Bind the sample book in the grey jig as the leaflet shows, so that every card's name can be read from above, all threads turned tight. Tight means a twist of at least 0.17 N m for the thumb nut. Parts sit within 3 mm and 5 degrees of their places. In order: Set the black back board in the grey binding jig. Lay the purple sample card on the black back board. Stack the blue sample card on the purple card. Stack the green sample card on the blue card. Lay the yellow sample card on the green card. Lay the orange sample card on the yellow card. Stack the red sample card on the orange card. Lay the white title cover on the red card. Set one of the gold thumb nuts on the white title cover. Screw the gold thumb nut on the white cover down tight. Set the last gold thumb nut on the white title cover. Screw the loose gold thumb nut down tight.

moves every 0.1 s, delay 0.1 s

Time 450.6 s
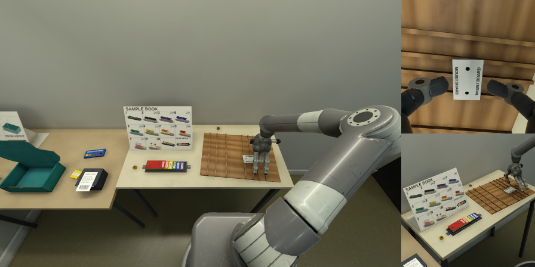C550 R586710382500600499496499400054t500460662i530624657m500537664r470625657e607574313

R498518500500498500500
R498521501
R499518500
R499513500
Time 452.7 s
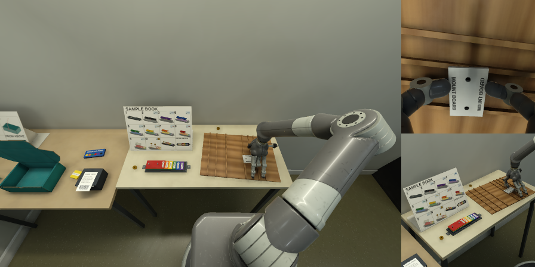C550 R585721383500600499497499400046t500464658i530624657m500533660r470625657e607581317

Ri500493506r500493506
Rt500503499i500493506m500494498r500492506
Rt500504498i500492506r500492506
Ri500492506m500493498r500492506
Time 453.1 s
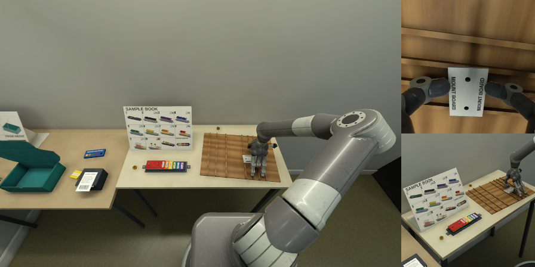C550 R585721383500600499497499400047t500463659i530618663m500533660r470617663e607581317

Ri500492506m500492497r500492505
Rt500505498i500492505m500491497r500492505
R501500500498500500500i500493505r500492505
R501499501496499500500i500494503r500492505
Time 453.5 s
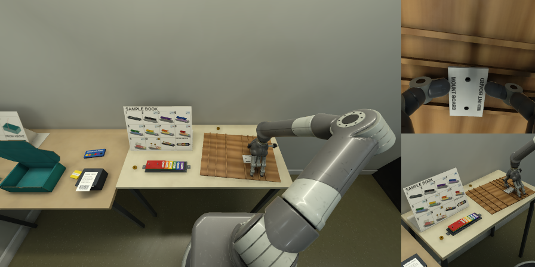C550 R585721383500600499497499400047t500463659i530608670m500533660r470608669e607581317

R500496501496499500500i500495503r500492505
R500493500496500500500i500498501r500492504
R500486500i500496502
R498480500499500500500e499490494
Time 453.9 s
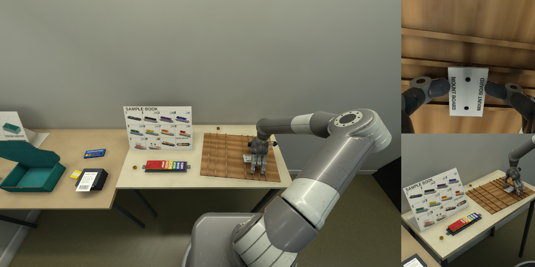C550 R586718383500600493497493400047t500463659i530603673m500533660r470599675e606582319

R489475499r500497501e496485493
R477474498i500497501
R462483497
R450495496i500497501
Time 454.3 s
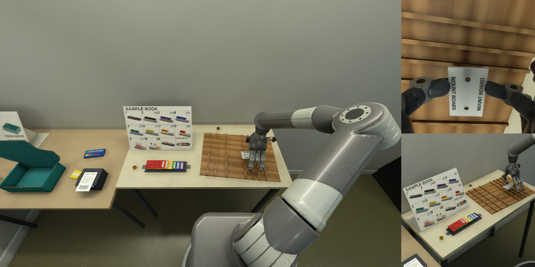C550 R578708382500600493498493400047t500463659i530598675m500533660r470595676e604575316

R446500496i500497501
R446500496500499500500e477494517
R445500495e476495516
R445500495501500501500e474496517
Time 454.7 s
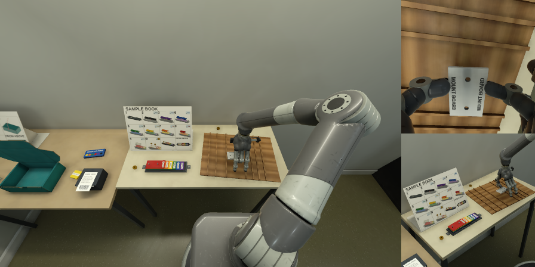C550 R555708380500600493498493400047t500463659i530595676m500533660r470595676e593571323

R445500496e472496516
R446499496501500500500e470497516
R446500495501499500500e469498516
R446500495e468499516
